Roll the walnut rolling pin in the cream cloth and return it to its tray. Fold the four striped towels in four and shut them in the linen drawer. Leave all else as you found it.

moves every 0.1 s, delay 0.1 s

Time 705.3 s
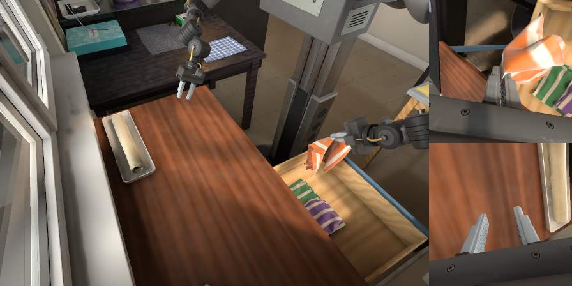C549 R466665460464585461424449459039e481604553 L608660394468573561534569436004e656555329

L509517505498500499500
L505512503498500499500
hold
hold
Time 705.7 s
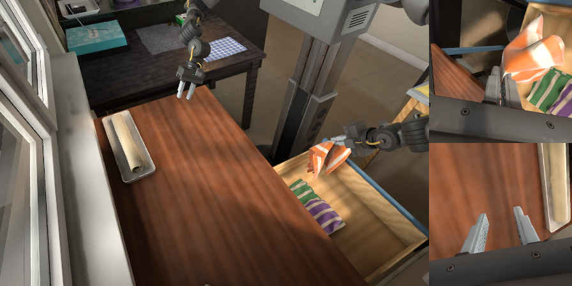C549 R466665460464585461424449459039e481604553 L611666396469574559534567434004e655560329

L500500500
hold
hold
hold
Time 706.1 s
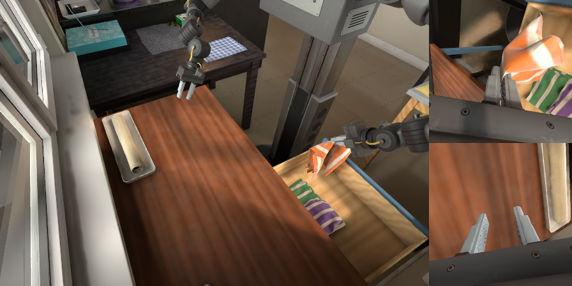C549 R465665460464585461424449459039e481604553 L611666396469575559534567434004e655561329

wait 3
L502499497498500499500
L505499492496500498500
L509499486494500497500
L513499480493500496500
L516499474492500496500
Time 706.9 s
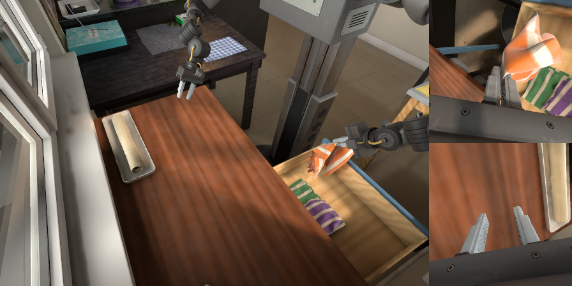C549 R465665460464585461424449459039e481604553 L613666393471578556536563431004e656558329

L518498470491500496500
L520498467490500495500
L522498465490500495500
L522499464490500495500
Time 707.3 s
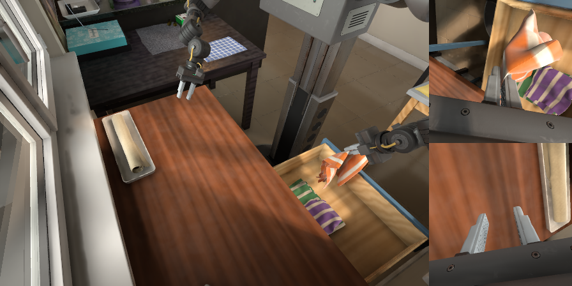C549 R466665460464585461424449459039e481604553 L620665382476586546540551424004e659550330

L522499465490500495500
L520499467491500495500
L519499469491500495500
L517500471491500495500
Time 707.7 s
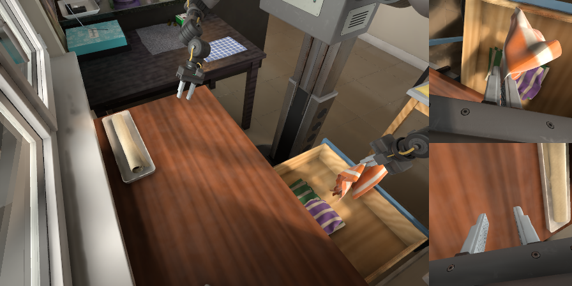C549 R466665460464585461424449459039e481604553 L629665367482593534543538418004e661542330

L517501471490500495500e507492504
L517502471490500495500e505495504
L517503470490500495500
L519505470491500495500
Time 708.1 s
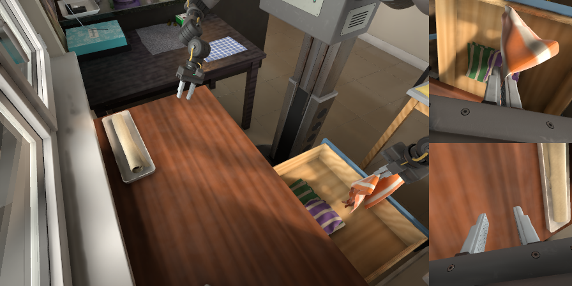C549 R465665460464585461424449459039e481604553 L636665355489597521545524414004e663538332

L517505470490500495500
L516505472490500495500
L515504474490500495500
L514504477491500495500
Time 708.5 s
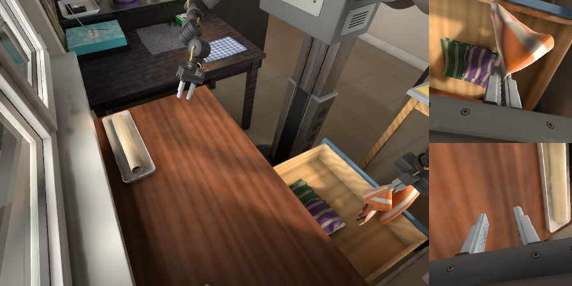C549 R466665459464585461424449459039e481604553 L643667344495600508546509412003e663537332

L511504482492500495500
L508503486493500496500
L505502491494500497500
L503500495
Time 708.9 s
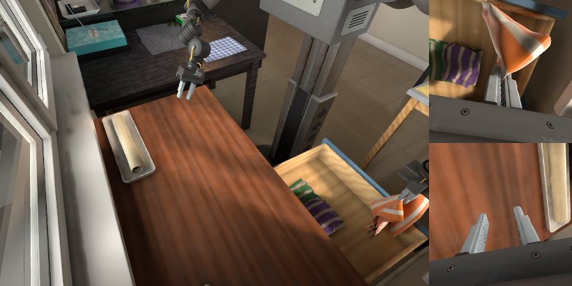C549 R466665460464585461424449459039e481604553 L647669336502600497546497411003e662538332

hold
hold
hold
hold
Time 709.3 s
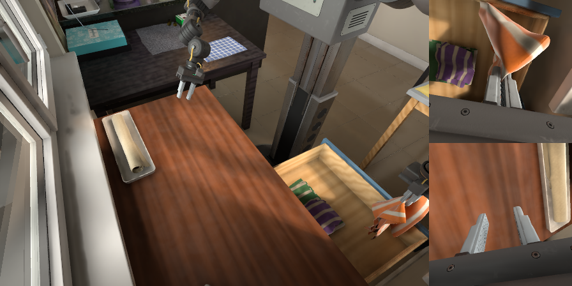C549 R466665460464585461424449459039e481604553 L648669335503600494546494412003e662538332

hold
hold
hold
hold
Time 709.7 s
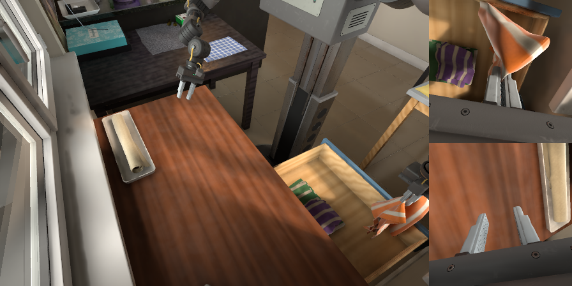C549 R466665459464585461424449459039e481604553 L648669334503600494546494412003e662538332

hold
hold
hold
hold
